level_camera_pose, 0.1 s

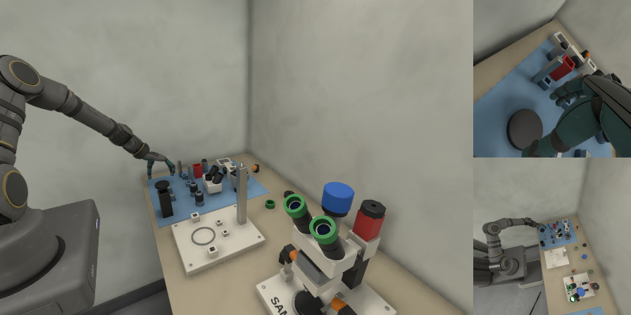R -307 450 778, 0 100 0, 92 0 38, 72, tips 12 -3 105, 18 82 106, 3 81 106. Base. Camera 1284, 0 44 90, 100 1 0
R423612444500600500592500538072t500500500i500500500m500500500 B500500500

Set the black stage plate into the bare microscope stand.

R422613444500600500589500545072
